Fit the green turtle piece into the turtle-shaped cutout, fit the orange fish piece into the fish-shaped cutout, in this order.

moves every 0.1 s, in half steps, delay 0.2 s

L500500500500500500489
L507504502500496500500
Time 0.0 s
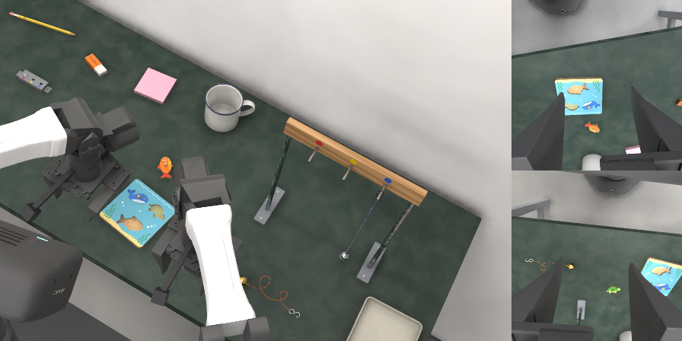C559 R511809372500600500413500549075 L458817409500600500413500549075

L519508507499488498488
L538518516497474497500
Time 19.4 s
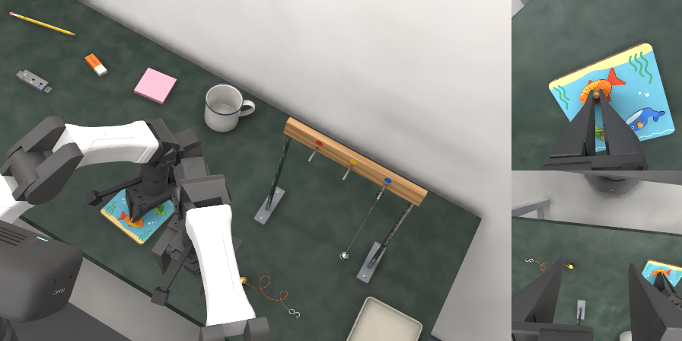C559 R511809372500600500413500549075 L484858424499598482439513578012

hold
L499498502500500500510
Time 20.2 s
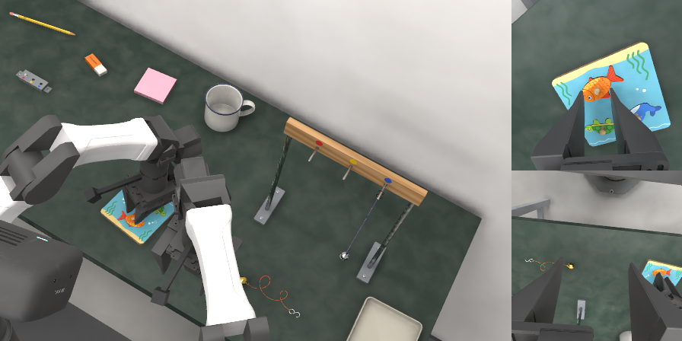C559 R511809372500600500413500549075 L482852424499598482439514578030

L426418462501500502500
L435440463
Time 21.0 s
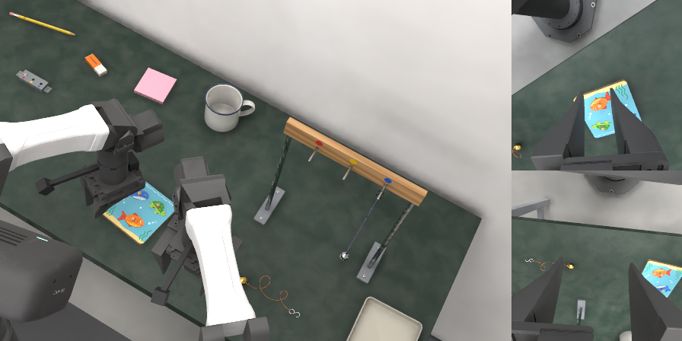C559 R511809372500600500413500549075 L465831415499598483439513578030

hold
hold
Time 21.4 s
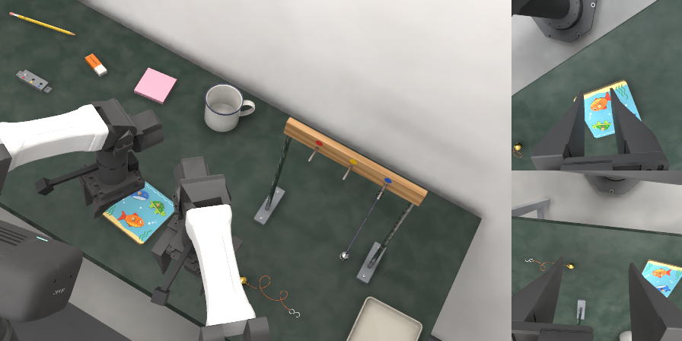C559 R511809372500600500413500549075 L465831415499598482439513578030

hold
hold
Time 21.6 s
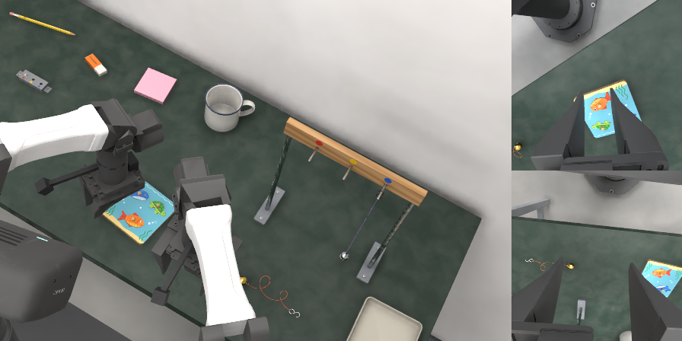C559 R511809372500600500413500549075 L465831415499598482439513578030

hold
hold
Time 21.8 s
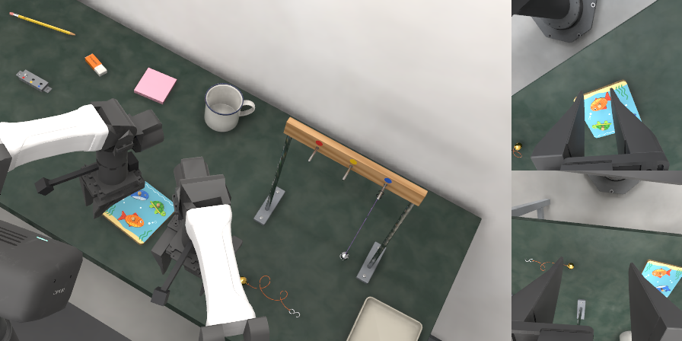C559 R511809372500600500413500549075 L465831415499598482439513578030

done
